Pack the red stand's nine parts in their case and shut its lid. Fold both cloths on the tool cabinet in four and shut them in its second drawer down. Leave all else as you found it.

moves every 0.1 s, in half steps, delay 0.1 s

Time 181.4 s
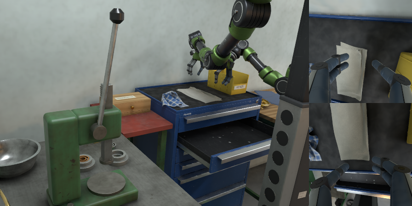C519 R606605666478597496583521552054t500464646i512535646m488535646e684593619 L574605718483599499584515552054t500536646i512465647m488464647e586566626

R501472499e499472501 L501472499e499470501
R501454499e499456501 L501452499e497454503
R503442497e497446503 L500440497e499444504
R503440497e499444501 L500438497e499442504
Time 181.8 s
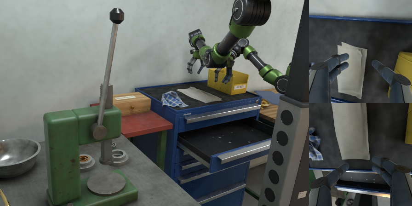C519 R606601667478597496583521552054t500464646i512535646m488535646e684590619 L574601718483599499584515552054t500536646i512465647m488464647e586563626

R503448497e500444500 L500448497e499442501
R500466497e500460500 L501466499e499458501
hold
hold
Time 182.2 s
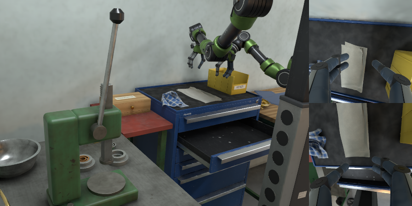C519 R606593666478597496583521552054t500464646i512535646m488535646e684581619 L574593718483599500584514552054t500536646i512465647m488464647e586554626

hold
hold
R503498500
R506498500 B500501500
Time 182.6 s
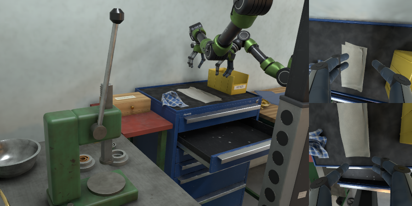C519 R606592666478597496583521552054t500464646i512535646m488535646e684581619 L574592718483599499584515552054t500536646i512465647m488464647e586554626

R509498503 B499503501
R512498505 B499505502
R516498506500502500500 B499506502
R520498511 B498508502
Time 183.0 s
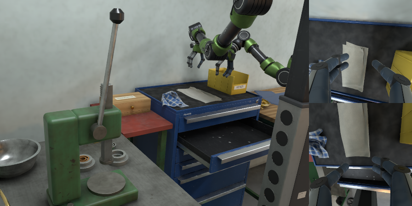C519 R606592666478597496583521552054t500464646i512535646m488535646e683581619 L573592717483599499584515553054t500536646i512465647m488464647e585553625

R525498515 B498509503
R529498516 B498511503
R533498517500502500500 B497512503
R538498521 B497513504
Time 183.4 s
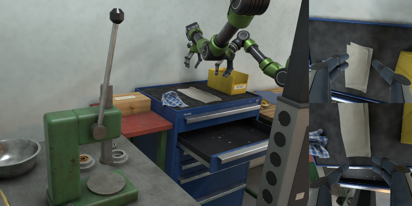C519 R605592666477597496583521552054t500464646i512535646m488535646e681581617 L567592714483599499583515553054t500536646i512465647m488464647e581553622

R540498521 B497513504
R543498524500502500500 B497514504
R545500525500504500500 B497515505
R548500528 B497516505
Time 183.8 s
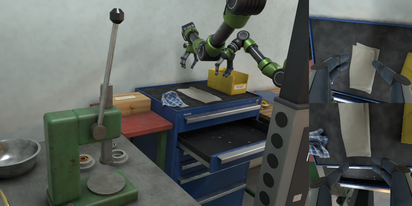C519 R605592666477597496583522552054t500464646i512535646m488535646e677581614 L560592709483599499583515554054t500536646i512465647m488464647e575553618

R548500528 B496516505
R548498528501502499500 B496516505
R549498526 B497515504
R548498525500504500500 B497515504
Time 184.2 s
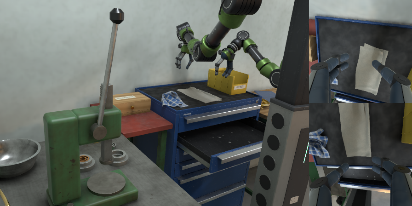C519 R605592666477597496583521552054t500464646i512535646m488535646e673581611 L552592703483599499582515556054t500536646i512465647m488464647e568553613

R546500527 B497515505
R545500525 B497514505
R542498525501502499500 B497513504
R539498523 B497513503
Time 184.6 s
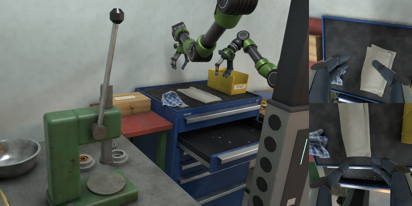C519 R606592666477597496583522552054t500464646i512535646m488535646e668581609 L544592698483599498581515557054t500536646i512465647m488464647e562553608

R538498521500502500500 B497512503
R533500517500502500500 B498510503
R530500514 B498508503
R526500513 B498507502
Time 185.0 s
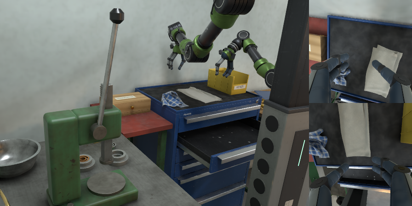C519 R606592666477597496583521552054t500464646i512535646m488535646e665581607 L539592694483599498581514558054t500536646i512465647m488464647e557553604

R522498512500502500500 B499506502
R516498506 B500504501
R510498504
hold
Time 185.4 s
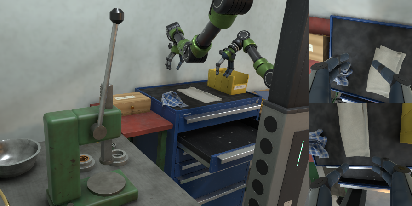C519 R607592666477597496583521551054t500464646i512535646m488535646e663581606 L537592693483599498580514558054t500536646i512465647m488464647e555553602

hold
hold
hold
hold
